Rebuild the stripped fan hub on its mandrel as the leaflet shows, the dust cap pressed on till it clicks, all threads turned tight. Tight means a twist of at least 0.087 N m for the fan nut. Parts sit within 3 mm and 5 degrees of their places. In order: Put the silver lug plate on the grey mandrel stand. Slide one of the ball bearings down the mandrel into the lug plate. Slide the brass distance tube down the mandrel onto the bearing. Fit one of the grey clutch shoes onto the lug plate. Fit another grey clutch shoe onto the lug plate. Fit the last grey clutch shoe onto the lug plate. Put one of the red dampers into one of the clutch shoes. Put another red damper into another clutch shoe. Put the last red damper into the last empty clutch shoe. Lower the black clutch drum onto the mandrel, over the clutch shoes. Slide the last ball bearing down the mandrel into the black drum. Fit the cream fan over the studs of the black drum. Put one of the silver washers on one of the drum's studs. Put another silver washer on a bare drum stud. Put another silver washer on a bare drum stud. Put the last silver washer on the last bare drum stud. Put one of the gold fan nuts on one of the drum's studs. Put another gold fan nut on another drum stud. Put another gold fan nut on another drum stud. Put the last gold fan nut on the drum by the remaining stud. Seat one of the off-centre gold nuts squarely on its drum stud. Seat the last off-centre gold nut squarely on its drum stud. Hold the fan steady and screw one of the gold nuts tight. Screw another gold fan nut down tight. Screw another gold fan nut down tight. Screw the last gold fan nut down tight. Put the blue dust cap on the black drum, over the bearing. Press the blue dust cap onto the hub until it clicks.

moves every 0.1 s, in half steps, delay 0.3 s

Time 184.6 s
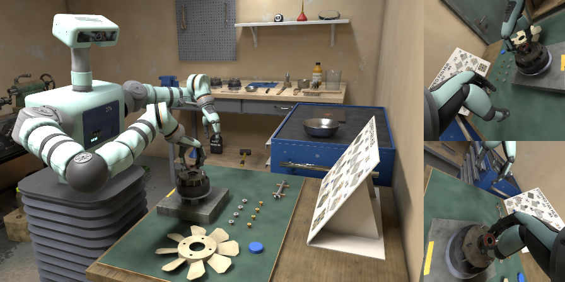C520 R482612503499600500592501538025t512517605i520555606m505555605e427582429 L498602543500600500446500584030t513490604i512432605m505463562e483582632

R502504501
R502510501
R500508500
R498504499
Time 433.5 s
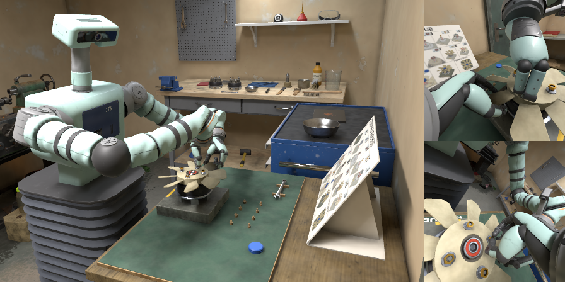C520 R485616512499600499490501599000t515530590i515548592m505537556e438578442 L496620517454576455430500572020t513483605i512438606m505464562e474618616

R498498496501592498500
R497498498501592498500
R495498497503592499500
R495498497503592499500
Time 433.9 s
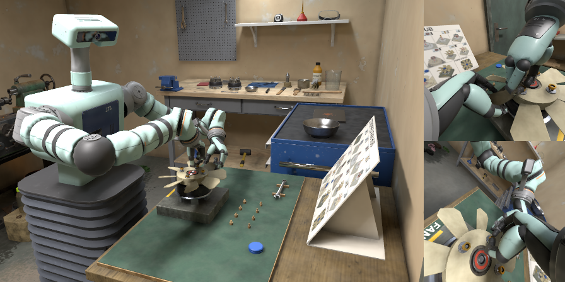C520 R485616512500600499556501583000t515530590i515548592m505537554e432573433 L496620517454576455430500572020t513483605i512438606m505464562e474617616

R497498498500594500500
R496498500500594500500
R496498500501592498500
R496496500499570497500
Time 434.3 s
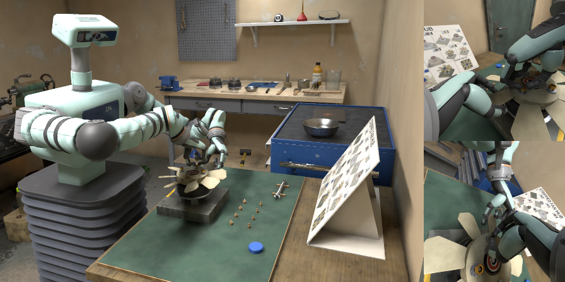C520 R485616511499600500596501526000t516530590i515548592m505537553e434565435 L496620517454576455430500572020t513484605i512438606m505464562e474617616

R496496500498534499500
R497496498498510499500
hold
hold
